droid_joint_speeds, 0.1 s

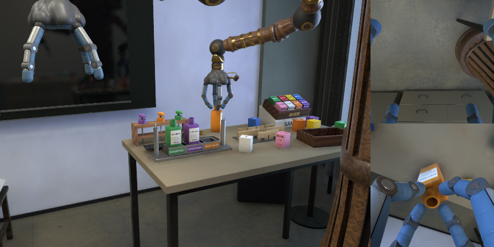R joints 82 50 -95 76 51 -77 -32, 568 -604 135, 0 0 -100, 85 53 0, 38, tips 0 -29 179, 29 0 179, 0 29 178, -29 0 179. L joints -50 57 86 104 -58 -101 48, 651 265 360, 0 0 -100, 13 -99 0, 195, tips 0 110 179, 110 0 179, 0 -110 179, -110 0 179. Torso joints 653. Base. Camera -4 834 418, 45 -86 -24, -89 -46 0

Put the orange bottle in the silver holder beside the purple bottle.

[0.00, 0.00, 0.00, 0.00, 0.00, 0.00, 0.00, 0.81, 0.000, 0.015, 0.000, -0.010, 0.000, 0.000, 0.000, -0.012, 0.001, 0.015, 0.000, 0.000, 0.00, 0.00, 0.00, 0.00, 0.00, 0.00, 0.00, 0.00, 0.000, 0.000, 0.000, 0.000, 0.000, 0.000, 0.000, 0.000, 0.000, 0.000, 0.000, 0.000, 0.000, 0.000, 0.000, 0.00]
